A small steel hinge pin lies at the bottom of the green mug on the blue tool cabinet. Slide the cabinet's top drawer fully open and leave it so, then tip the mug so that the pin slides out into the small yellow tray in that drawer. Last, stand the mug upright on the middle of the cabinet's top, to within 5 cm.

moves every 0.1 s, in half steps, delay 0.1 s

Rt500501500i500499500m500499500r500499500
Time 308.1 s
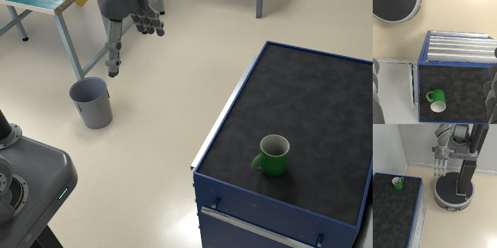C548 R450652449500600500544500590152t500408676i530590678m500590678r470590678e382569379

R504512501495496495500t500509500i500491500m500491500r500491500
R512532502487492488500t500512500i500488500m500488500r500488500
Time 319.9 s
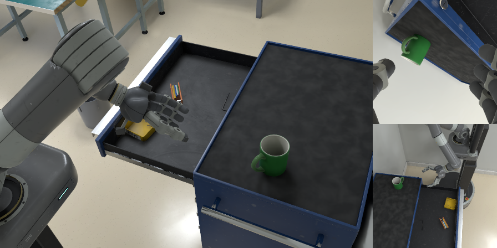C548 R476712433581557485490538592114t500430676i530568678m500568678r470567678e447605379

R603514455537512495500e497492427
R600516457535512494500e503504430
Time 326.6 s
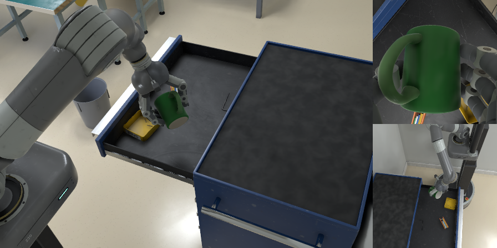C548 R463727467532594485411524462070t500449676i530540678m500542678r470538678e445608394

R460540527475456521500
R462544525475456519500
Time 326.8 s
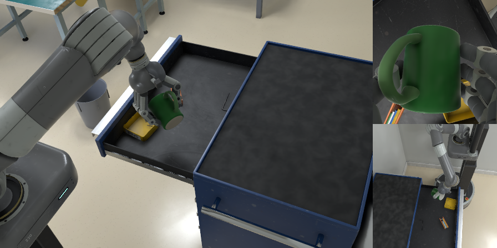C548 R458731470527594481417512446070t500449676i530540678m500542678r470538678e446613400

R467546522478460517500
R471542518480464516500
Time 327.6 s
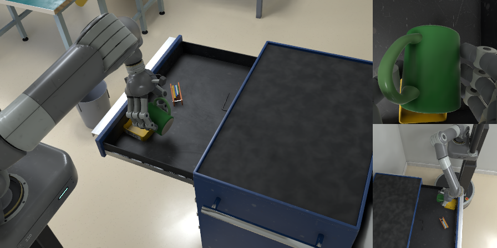C548 R449745476520593468446483418070t500449676i530540678m500542678r470538678e444625417

R498500502497500496500
R496502501495500491500
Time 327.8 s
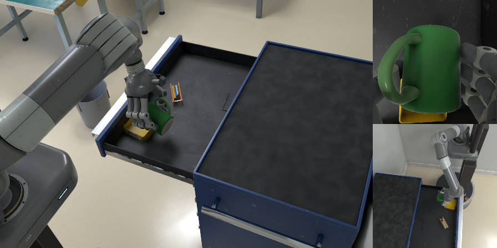C548 R449745476520593468446484418070t500449676i530540678m500542678r470538678e444625417

R494504503492500487500e482508528
R493504505490500485500
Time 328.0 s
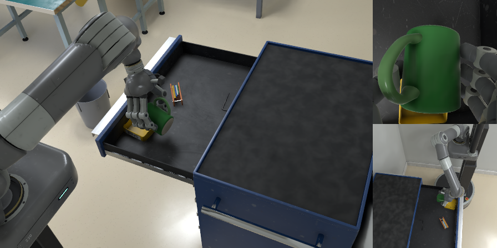C548 R449745476522591466445483418070t500449676i530540678m500542678r470538678e443626419

R491506505486500482500
R489506507484500480500
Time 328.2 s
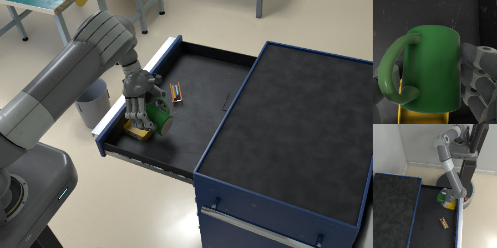C548 R448746477527589463444483419070t500449676i530540678m500542678r470538678e440627423

R489504507485500478500
R489502507487498478500
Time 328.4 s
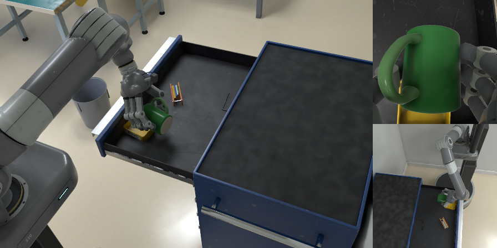C548 R447747477534584458443482420070t500449676i530540678m500542678r470537678e436629429

R489502507487500478500
R489500507485500478500
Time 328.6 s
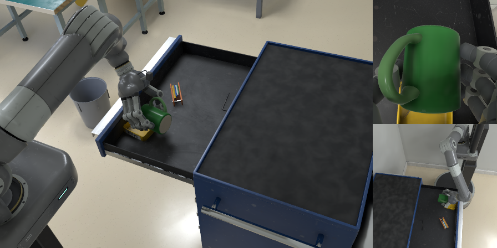C548 R446747478540579453442483420070t500449676i530540678m500542678r470538678e431630435

R489500507485500478500
R489500507485500478500r500483496
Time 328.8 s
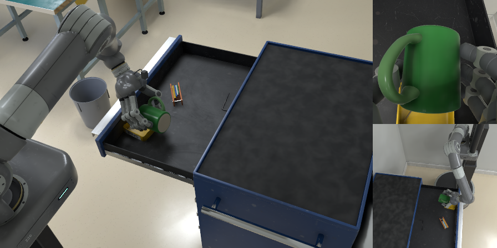C548 R446747478546572449440483422070t500449676i530540678m500542678r470538678e425633440

R489498507485500478500
R487498506487498478500
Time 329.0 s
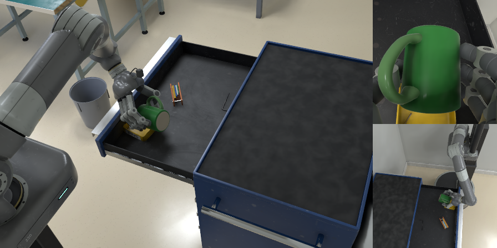C548 R445747479552565444439483423070t500449676i530540678m500542678r470537678e420636445

R489498507488498480500
R491498505488500482500
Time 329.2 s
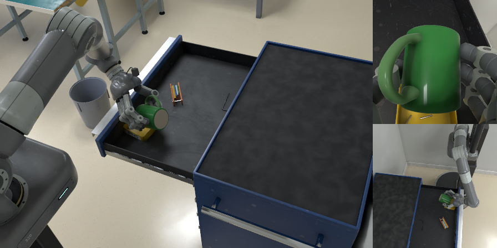C548 R443747480557557441438484423070t500449676i530540678m500542678r470537678e414639450

R493498505490500485500e469530520
R494500503493500489500
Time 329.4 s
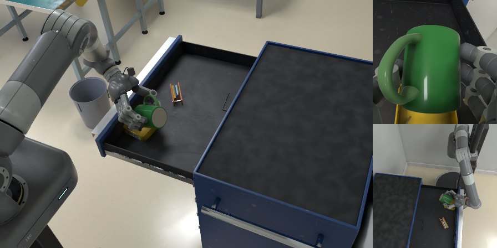C548 R443746481561551439436485424070t500449676i530540678m500542678r470537678e409642453

hold
R498498500
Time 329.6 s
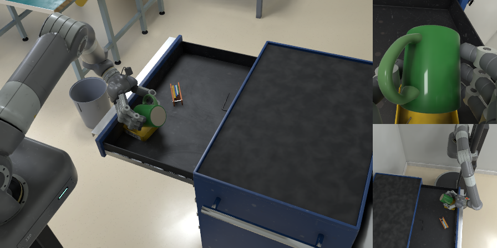C548 R442747481563547437436485425070t500449676i530540678m500542678r470537678e407645454

hold
hold
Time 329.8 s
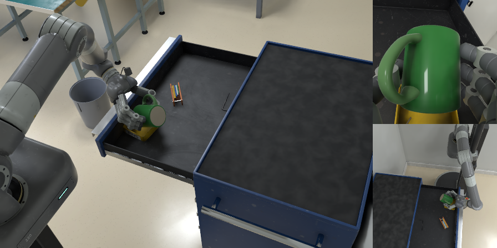C548 R442747481563546437436485425070t500449676i530540678m500542678r470537678e406645455

hold
hold
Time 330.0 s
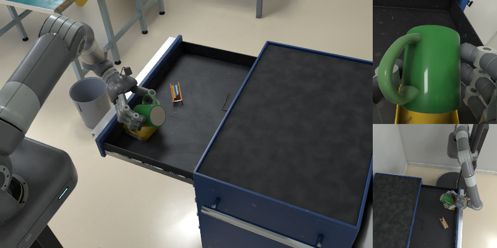C548 R442747481563546437436485425070t500449676i530540678m500542678r470537678e406645455

R502496498500500498500
R508484497507504493500
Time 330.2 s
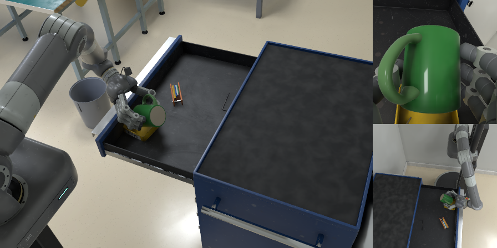C548 R442747481563546437436485425070t500449676i530540678m500542678r470537678e406645455

R514470498518508486500
R525454495529512478500
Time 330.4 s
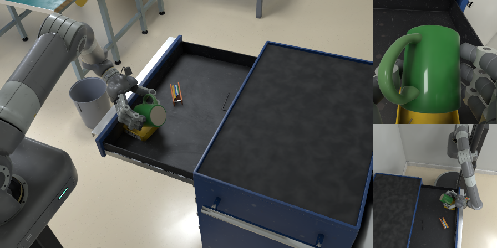C548 R443745481563546438435488425070t500449676i530540678m500542678r470537678e407644454

R535444494536514472500
R545438494540518469500
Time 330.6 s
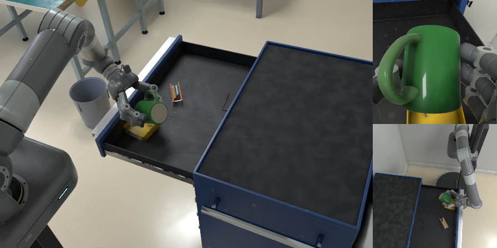C548 R445741481564547440431502428070t500449676i530540678m500542678r470537678e409639452

R555438493547522466500
R564442492549524464500e540450457
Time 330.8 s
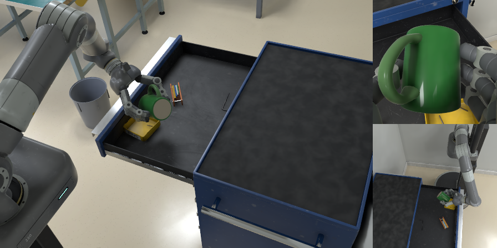C548 R450734480566548443428521434070t500449676i530540678m500542678r470537678e411632448

R570448491549524466500
R574456490549522468500
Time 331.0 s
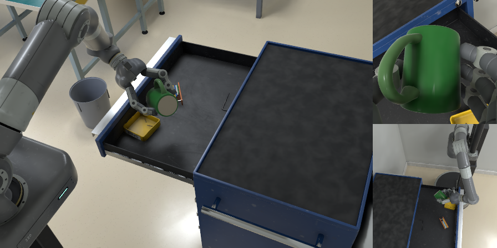C548 R457728479568550446427543447070t500449676i530540678m500542678r470537678e416627444

R578462488551522468500
R580466488553524469500
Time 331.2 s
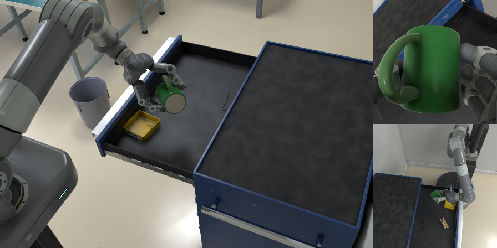C548 R466723478570551450429560463070t500449676i530540678m500542678r470537678e420622439

R582472489552524471500e544482453
R582476489552524473500e546490454
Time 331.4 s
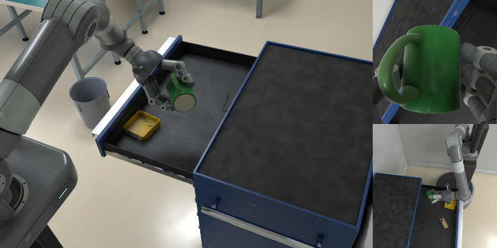C548 R475719477572552453435574483070t500449676i530540678m500542678r470538678e424619434

R584480489552524473500e544492453
R586484489554524475500
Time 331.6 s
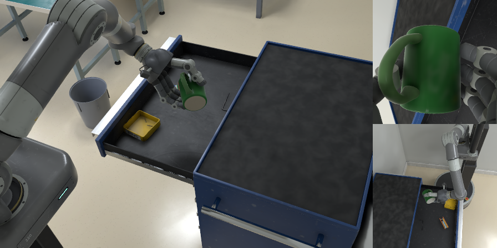C548 R484717475573553457443582505070t500449676i530540678m500542678r470538678e429618429

R586488489554524475500
R586492489553524477500
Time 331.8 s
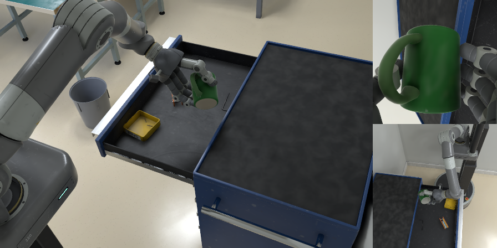C548 R494715474575554461454584527070t500449676i530540678m500542678r470538678e434618424

R584496489555524479500
R586496487557526479500e545516451
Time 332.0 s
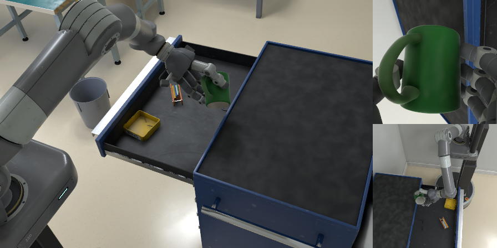C548 R504714473576554464465581548070t500449676i530540678m500542678r470538678e438618419

R586498487557526479500e547522452
R586502489555524481500
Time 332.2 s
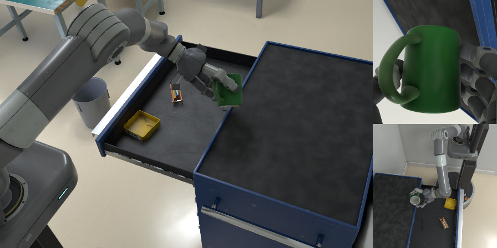C548 R513714472577555468478570568070t500449676i530540678m500542678r470537678e443620414

R586504489557524483500
R586508489556524485500
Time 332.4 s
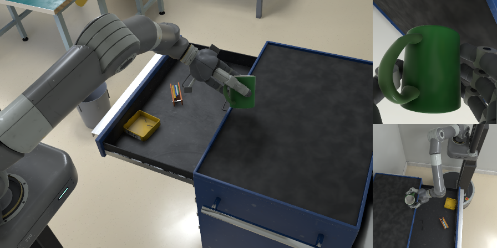C548 R523714470579555472490556583070t500449676i530540678m500542678r470537678e448623409

R590510488556524485500e540540457
R592514488550522488500e539550461
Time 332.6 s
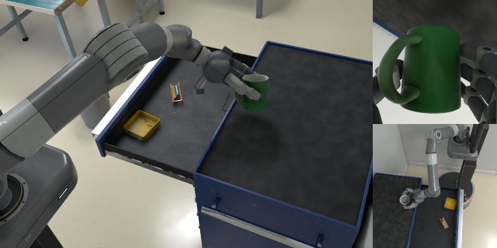C548 R533715469580556477502537593070t500449676i530540678m500542678r470537678e452626405

R594518488541518491500e532552470
R594522490531512494500e527558481
